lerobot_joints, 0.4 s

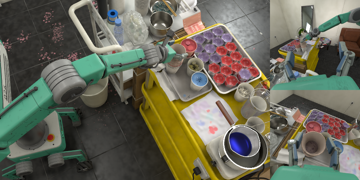R joints 120 -16 11 58 25 -5 151, 798 -1 175, 77 33 -55, 39 -92 0, 70. L joints 150 87 43 129 -24 -21 137, 446 272 350, 51 -85 -7, -83 -52 20, 116. Torso joints 237. Camera 436 -562 1116, 13 41 -90, 97 -26 2
{"right_j1.pos": 119.6, "right_j2.pos": -15.9, "right_j3.pos": 11.4, "right_j4.pos": 57.5, "right_j5.pos": 24.9, "right_j6.pos": -4.7, "right_j7.pos": 151.0, "right_grip.pos": 60, "left_j1.pos": 150.0, "left_j2.pos": 86.6, "left_j3.pos": 43.4, "left_j4.pos": 128.7, "left_j5.pos": -24.3, "left_j6.pos": -21.4, "left_j7.pos": 137.1, "left_grip.pos": 100, "t1.pos": 236.8}

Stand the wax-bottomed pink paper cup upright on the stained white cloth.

{"right_j1.pos": 124.4, "right_j2.pos": -17.3, "right_j3.pos": 8.5, "right_j4.pos": 56.4, "right_j5.pos": 27.1, "right_j6.pos": -10.7, "right_j7.pos": 153.0, "right_grip.pos": 57, "left_j1.pos": 149.9, "left_j2.pos": 86.6, "left_j3.pos": 43.4, "left_j4.pos": 128.7, "left_j5.pos": -24.3, "left_j6.pos": -21.4, "left_j7.pos": 137.1, "left_grip.pos": 100, "t1.pos": 236.9}
